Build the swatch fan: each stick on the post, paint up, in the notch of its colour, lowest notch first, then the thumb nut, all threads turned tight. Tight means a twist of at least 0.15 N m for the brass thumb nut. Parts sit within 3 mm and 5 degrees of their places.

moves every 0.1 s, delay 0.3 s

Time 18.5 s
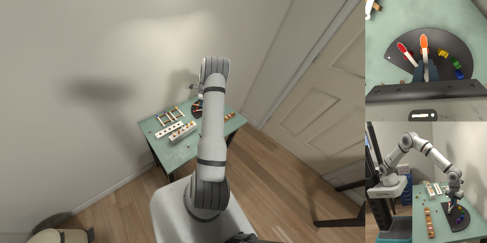C549 R533666438500600500524500597009e527557361

hold
hold
R500502500500500499510
R500502500500500499509
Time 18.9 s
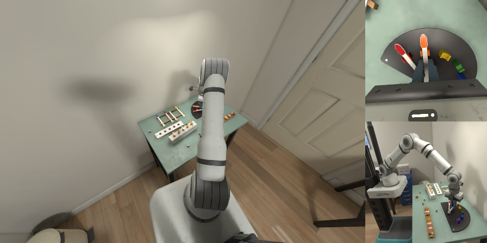C549 R533670438499600500524500597009e527558362

hold
hold
R500499500500500500500
hold
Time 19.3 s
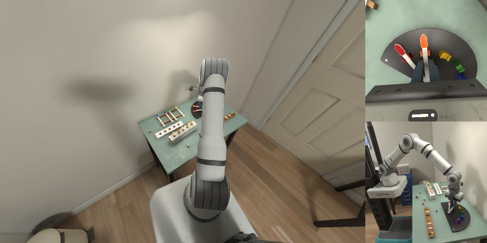C549 R533670438500600500524500597016e527558362

R501496500
R501490500
R500482500
R499474500
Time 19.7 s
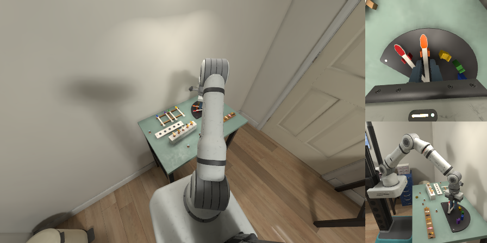C549 R533670438500600500524500597018e527558362

R492469499500504500500
R482468499500509500500
R466473496500517500506
R449481494500525500500
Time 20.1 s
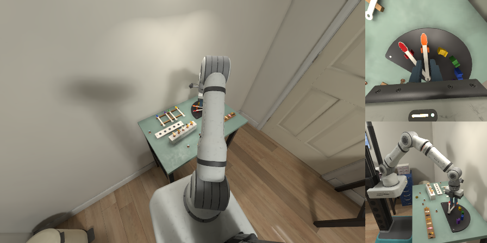C549 R533662438500600500524500597018e526555360

R438492489499531500500
R433502487499533500500
R439512485500531500500
R450518486500526500500
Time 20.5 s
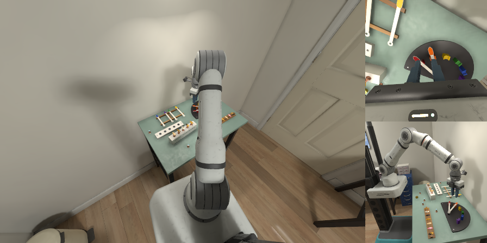C549 R517653436500600501549500587024e520549355

R466521489500519500500
R482522494500511501500
R494520498
R499515499
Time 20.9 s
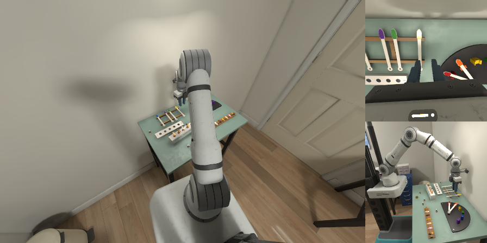C549 R495658430501600500579500561024e508548354

R500509500
R500504500
hold
hold
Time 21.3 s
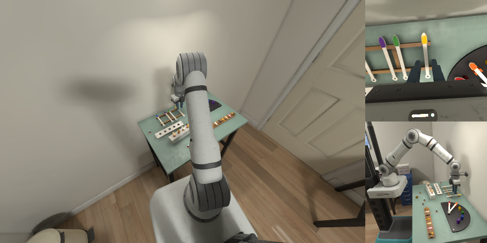C549 R492665429500600500583500556024e505551356

R500503500
R500508500
R500513499
R501515499
R501514499
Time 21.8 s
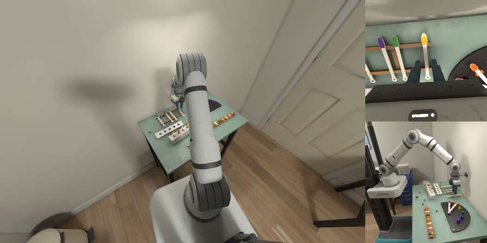C549 R492666430500600500583500556024e505552356

R500511500
R500506500
hold
hold
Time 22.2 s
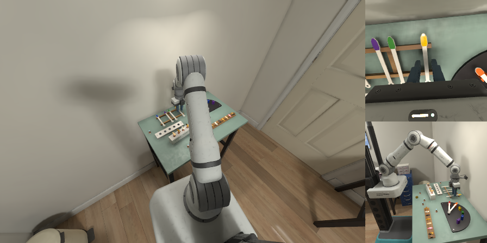C549 R492671429500600500583500556024e505554358

R500500500500500500476
hold
hold
hold
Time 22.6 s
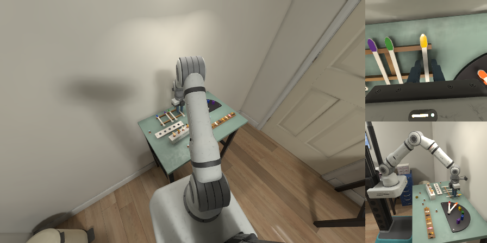C549 R492673429500600500583500556021e505555359

hold
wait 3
R500492500
R500484500
R500472500
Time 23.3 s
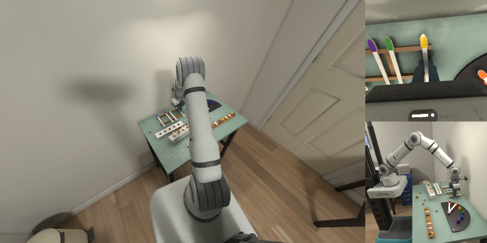C549 R492673429500600500583500556009e505555359

R502466501
R509463504500498500500
R519465508499497500500
R532473515500495500500
